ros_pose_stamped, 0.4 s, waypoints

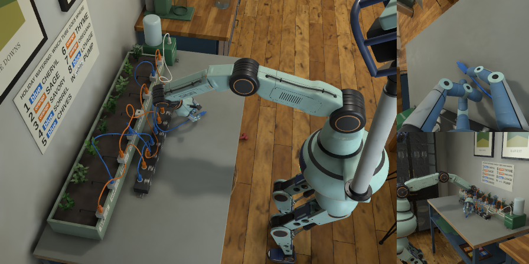R 531 -136 861, -47 -46 -75, 52 54 -66, 25, tips 0 26 110, 15 9 146, -15 9 146. Base. Camera 330 960 2072, 11 -63 -77, -98 -18 1
pose: {position: {x: 0.5310, y: -0.1360, z: 0.8610}, orientation: {x: -0.353, y: -0.866, z: 0.324, w: 0.141}}
gripper: {position: 0.0247}
thumb: {thumb_x: 0.0000, thumb_y: 0.0262, thumb_z: 0.1095}
index: {index_x: 0.0153, index_y: 0.0086, index_z: 0.1461}
middle: {middle_x: -0.0149, middle_y: 0.0087, middle_z: 0.1464}
base: {forward: 0.0000, left: 0.0000, turn_left: 0.000}

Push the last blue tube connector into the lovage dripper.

pose: {position: {x: 0.5165, y: -0.1509, z: 0.8449}, orientation: {x: -0.366, y: -0.860, z: 0.326, w: 0.143}}
gripper: {position: 0.0246}
thumb: {thumb_x: 0.0000, thumb_y: 0.0261, thumb_z: 0.1092}
index: {index_x: 0.0149, index_y: 0.0082, index_z: 0.1458}
middle: {middle_x: -0.0147, middle_y: 0.0090, middle_z: 0.1462}
base: {forward: 0.0000, left: -0.0002, turn_left: 0.000}
